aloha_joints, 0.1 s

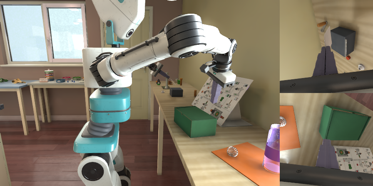R joints 117 43 -112 94 -60 63 34, 524 -130 211, 14 40 -91, -20 91 37, 0. L joints 50 104 -63 89 95 -21 -95, 499 697 205, 81 23 -54, -56 2 -83, 0. Torso joints 383. Base. Camera 135 -845 420, 6 97 -23, 100 -6 0
[0.870, 1.824, -1.102, 1.555, 1.657, -0.358, -1.653, 0.00, 2.036, 0.745, -1.948, 1.634, -1.044, 1.108, 0.590, 0.00, 0.383, 0.000, 0.000, 0.000]

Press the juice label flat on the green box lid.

[0.815, 1.868, -1.057, 1.770, 1.200, -0.381, -1.122, 0.00, 2.036, 0.745, -1.948, 1.634, -1.044, 1.108, 0.591, 0.00, 0.383, 0.000, 0.000, 0.000]
